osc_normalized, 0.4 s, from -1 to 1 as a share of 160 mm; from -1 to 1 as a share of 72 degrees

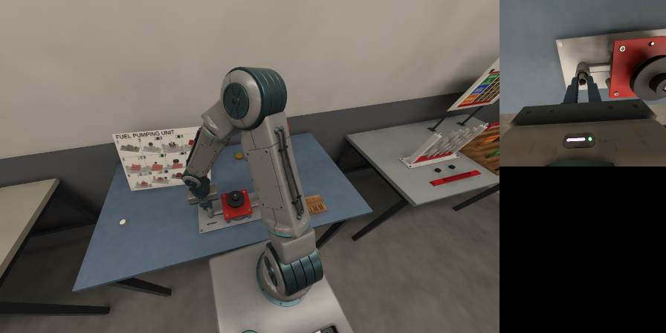R 388 201 99, 1 0 -100, -5 -100 0, 17. Base. Camera -2 127 759, 63 -19 -75, -29 -96 0

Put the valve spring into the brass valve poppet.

[-0.001, 0.001, -0.063, 0.000, 0.000, 0.000, 1.00, 0.000, 0.000, 0.000]
